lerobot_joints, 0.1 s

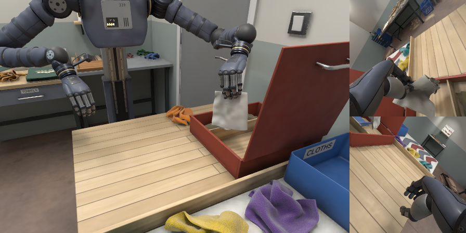R joints -6 58 -28 139 22 -58 42, 370 -189 951, 5 11 -99, 94 32 9, 28, tips 15 25 124, 21 68 126, 4 68 125, -13 69 121, -28 70 109. L joints 48 47 -40 85 82 -64 -47, 614 256 1032, 21 0 -98, -43 90 -9, 0, tips 15 -38 125, 22 -50 126, 4 -50 125, -13 -47 122, -27 -49 109. Torso joints 809. Base. Camera 1165 -195 1304, -81 37 -46, 41 91 1
{"right_j1.pos": -5.7, "right_j2.pos": 57.8, "right_j3.pos": -28.2, "right_j4.pos": 138.5, "right_j5.pos": 21.8, "right_j6.pos": -57.9, "right_j7.pos": 42.2, "right_grip.pos": 29, "right_thumb_x.pos": 15.1, "right_thumb_y.pos": 25.3, "right_thumb_z.pos": 124.1, "right_index_x.pos": 21.2, "right_index_y.pos": 68.0, "right_index_z.pos": 125.6, "right_middle_x.pos": 3.6, "right_middle_y.pos": 68.1, "right_middle_z.pos": 125.2, "right_ring_x.pos": -12.8, "right_ring_y.pos": 68.5, "right_ring_z.pos": 121.2, "right_little_x.pos": -27.9, "right_little_y.pos": 70.5, "right_little_z.pos": 109.2, "left_j1.pos": 47.6, "left_j2.pos": 47.2, "left_j3.pos": -40.4, "left_j4.pos": 85.4, "left_j5.pos": 82.4, "left_j6.pos": -63.9, "left_j7.pos": -47.4, "left_grip.pos": 0, "left_thumb_x.pos": 14.8, "left_thumb_y.pos": -37.8, "left_thumb_z.pos": 124.6, "left_index_x.pos": 21.9, "left_index_y.pos": -50.2, "left_index_z.pos": 125.7, "left_middle_x.pos": 4.3, "left_middle_y.pos": -49.8, "left_middle_z.pos": 125.3, "left_ring_x.pos": -12.6, "left_ring_y.pos": -47.1, "left_ring_z.pos": 121.7, "left_little_x.pos": -27.4, "left_little_y.pos": -49.4, "left_little_z.pos": 109.4, "t1.pos": 808.9, "forward.pos": 0.0, "left.pos": 0.0, "turn_left.pos": 0.0}

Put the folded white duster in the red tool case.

{"right_j1.pos": -5.7, "right_j2.pos": 57.9, "right_j3.pos": -28.2, "right_j4.pos": 138.5, "right_j5.pos": 21.9, "right_j6.pos": -57.9, "right_j7.pos": 42.2, "right_grip.pos": 29, "right_thumb_x.pos": 15.0, "right_thumb_y.pos": 25.4, "right_thumb_z.pos": 124.1, "right_index_x.pos": 21.1, "right_index_y.pos": 67.9, "right_index_z.pos": 125.6, "right_middle_x.pos": 3.6, "right_middle_y.pos": 68.0, "right_middle_z.pos": 125.2, "right_ring_x.pos": -12.7, "right_ring_y.pos": 68.2, "right_ring_z.pos": 121.1, "right_little_x.pos": -28.0, "right_little_y.pos": 70.8, "right_little_z.pos": 109.4, "left_j1.pos": 49.1, "left_j2.pos": 46.9, "left_j3.pos": -39.6, "left_j4.pos": 77.2, "left_j5.pos": 86.9, "left_j6.pos": -67.7, "left_j7.pos": -60.6, "left_grip.pos": 0, "left_thumb_x.pos": 20.1, "left_thumb_y.pos": -75.2, "left_thumb_z.pos": 104.4, "left_index_x.pos": 18.2, "left_index_y.pos": -27.5, "left_index_z.pos": 114.4, "left_middle_x.pos": 5.0, "left_middle_y.pos": -40.1, "left_middle_z.pos": 120.0, "left_ring_x.pos": -12.6, "left_ring_y.pos": -47.2, "left_ring_z.pos": 121.7, "left_little_x.pos": -27.4, "left_little_y.pos": -49.3, "left_little_z.pos": 109.4, "t1.pos": 808.9, "forward.pos": 0.0, "left.pos": 0.0, "turn_left.pos": 0.0}
